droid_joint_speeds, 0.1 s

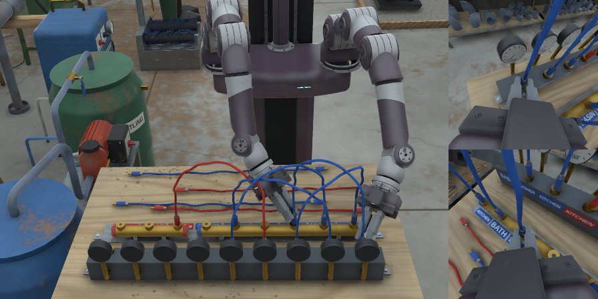R joints -12 45 38 71 118 29 -148, 578 21 71, 48 54 -69, 75 -66 1, 11. L joints 11 61 20 61 101 33 -132, 695 194 99, 69 -41 -59, -52 -85 -2, 13. Torso joints 733. Base. Camera 1736 -16 1084, -82 -9 -57, -7 100 -5

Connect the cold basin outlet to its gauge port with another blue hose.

[0.16, 0.33, -0.44, -0.04, -1.06, 0.30, 0.46, 1.00, -0.21, -0.45, 0.66, -0.04, 1.42, -0.44, -0.80, 1.00, -0.001, 0.000, 0.000, 0.00]
